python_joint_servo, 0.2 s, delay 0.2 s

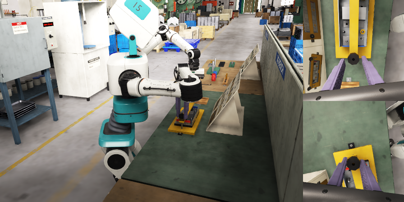R joints 96 41 -89 130 -83 91 -135, 318 -130 96, 0 0 -100, -70 71 0, 36. L joints 129 26 -127 104 -58 67 135, 434 125 123, 0 0 -100, -96 27 0, 48. Torso joints 345. Base. Camera 82 -1355 668, 5 93 -36, 100 -7 -3
right.servo_j([1.678, 0.718, -1.546, 2.276, -1.448, 1.590, -2.360])
right.gripper.move(0.036)
left.servo_j([2.243, 0.447, -2.221, 1.815, -1.015, 1.173, 2.353])
left.gripper.move(0.048)
torso.move(0.345)
base.move(0.000, 0.000, 0.000)

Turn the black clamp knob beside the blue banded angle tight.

right.servo_j([1.674, 0.722, -1.553, 2.277, -1.456, 1.583, -2.056])
right.gripper.move(0.000)
